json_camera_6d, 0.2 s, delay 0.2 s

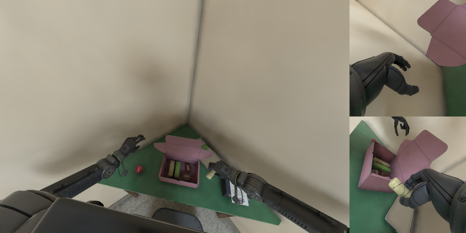R 202 286 612, -16 45 88, -69 -69 23, 22, tips 13 21 104, 20 56 105, 5 55 105, -9 35 50, -18 34 45. L -196 148 665, 36 -7 93, -48 84 25, 50, tips 13 -8 104, 20 -70 105, 6 -71 105, -8 -34 55, -18 -33 50. Base. Camera 770, 0 -68 -73
{"right": {"position": [0.202, 0.286, 0.612], "rotation": [-0.708, 0.570, -0.417, -0.688, -0.688, 0.229], "gripper": 0.022, "thumb": [0.013, 0.021, 0.104], "index": [0.020, 0.056, 0.105], "middle": [0.005, 0.055, 0.105], "ring": [-0.009, 0.035, 0.050], "little": [-0.018, 0.034, 0.045]}, "left": {"position": [-0.196, 0.148, 0.665], "rotation": [0.800, 0.537, -0.268, -0.481, 0.840, 0.249], "gripper": 0.050, "thumb": [0.013, -0.008, 0.104], "index": [0.020, -0.070, 0.105], "middle": [0.006, -0.071, 0.105], "ring": [-0.008, -0.034, 0.055], "little": [-0.018, -0.033, 0.050]}, "base": [0.000, 0.000, 0.000]}

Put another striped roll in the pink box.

{"right": {"position": [0.090, 0.277, 0.626], "rotation": [-0.455, 0.724, -0.519, -0.884, -0.435, 0.170], "gripper": 0.007, "thumb": [0.013, 0.027, 0.103], "index": [0.020, 0.054, 0.104], "middle": [0.005, 0.052, 0.104], "ring": [-0.009, 0.035, 0.050], "little": [-0.018, 0.034, 0.045]}, "left": {"position": [-0.196, 0.147, 0.666], "rotation": [0.800, 0.537, -0.269, -0.481, 0.841, 0.248], "gripper": 0.050, "thumb": [0.013, -0.008, 0.104], "index": [0.020, -0.070, 0.105], "middle": [0.006, -0.071, 0.105], "ring": [-0.009, -0.034, 0.055], "little": [-0.017, -0.033, 0.049]}, "base": [0.000, 0.000, 0.000]}
